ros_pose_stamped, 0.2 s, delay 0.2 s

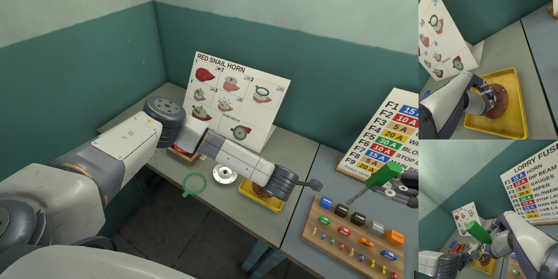R 475 -221 261, 8 95 -31, 100 -8 0, 11, tips 15 28 124, 15 64 125, 7 45 63, -10 43 56, -22 42 51. L 519 -8 23, 0 0 -100, -95 -30 0, 4, tips 16 -37 124, 24 -56 125, 6 -56 125, -10 -43 56, -22 -42 51. Base. Head 24 48. Camera 122 32 645, 61 27 -74, 41 -91 0
right_pose: {position: {x: 0.4745, y: -0.2205, z: 0.2613}, orientation: {x: -0.596, y: -0.548, z: -0.431, w: 0.399}}
right_gripper: {position: 0.0114}
right_thumb: {thumb_x: 0.0149, thumb_y: 0.0281, thumb_z: 0.1244}
right_index: {index_x: 0.0153, index_y: 0.0640, index_z: 0.1254}
right_middle: {middle_x: 0.0069, middle_y: 0.0450, middle_z: 0.0632}
right_ring: {ring_x: -0.0100, ring_y: 0.0431, ring_z: 0.0559}
right_little: {little_x: -0.0220, little_y: 0.0420, little_z: 0.0505}
left_pose: {position: {x: 0.5195, y: -0.0081, z: 0.0226}, orientation: {x: -0.805, y: 0.593, z: 0.001, w: 0.001}}
left_gripper: {position: 0.0036}
left_thumb: {thumb_x: 0.0158, thumb_y: -0.0372, thumb_z: 0.1241}
left_index: {index_x: 0.0239, index_y: -0.0558, index_z: 0.1253}
left_middle: {middle_x: 0.0061, middle_y: -0.0559, middle_z: 0.1254}
left_ring: {ring_x: -0.0101, ring_y: -0.0427, ring_z: 0.0559}
left_little: {little_x: -0.0220, little_y: -0.0416, little_z: 0.0512}
base: {forward: 0.0000, left: 0.0000, turn_left: 0.000}
head: {pan: 0.420, tilt: 0.838}

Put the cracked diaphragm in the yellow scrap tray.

right_pose: {position: {x: 0.4744, y: -0.2204, z: 0.2615}, orientation: {x: -0.596, y: -0.548, z: -0.431, w: 0.399}}
right_gripper: {position: 0.0000}
right_thumb: {thumb_x: 0.0168, thumb_y: 0.0407, thumb_z: 0.1214}
right_index: {index_x: 0.0170, index_y: 0.0518, index_z: 0.1217}
right_middle: {middle_x: 0.0069, middle_y: 0.0451, middle_z: 0.0632}
right_ring: {ring_x: -0.0101, ring_y: 0.0433, ring_z: 0.0558}
right_little: {little_x: -0.0216, little_y: 0.0421, little_z: 0.0504}
left_pose: {position: {x: 0.5196, y: -0.0082, z: 0.0225}, orientation: {x: -0.805, y: 0.593, z: 0.001, w: 0.001}}
left_gripper: {position: 0.0112}
left_thumb: {thumb_x: 0.0156, thumb_y: -0.0320, thumb_z: 0.1244}
left_index: {index_x: 0.0238, index_y: -0.0602, index_z: 0.1253}
left_middle: {middle_x: 0.0061, middle_y: -0.0602, middle_z: 0.1254}
left_ring: {ring_x: -0.0106, ring_y: -0.0422, ring_z: 0.0563}
left_little: {little_x: -0.0215, little_y: -0.0412, little_z: 0.0516}
head: {pan: 0.418, tilt: 0.837}
